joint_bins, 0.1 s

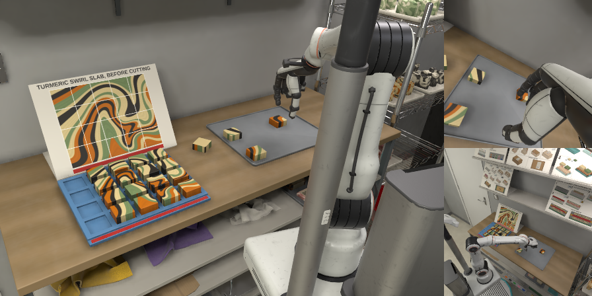R joints 20 -5 115 11 43 -46, 575 -111 162, 0 1 -100, 100 3 0, 52, tips 22 16 177, 22 117 178, 9 62 105, -14 57 94, -30 55 84. Torso joints 461. Base. Camera -507 507 724, 80 -29 -52, -32 -95 4

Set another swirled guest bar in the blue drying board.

127 130 126 137 133 116 99 128 128 128 128 128 128 128 128 128 128 128 128 128 128 128 128 128 128 128
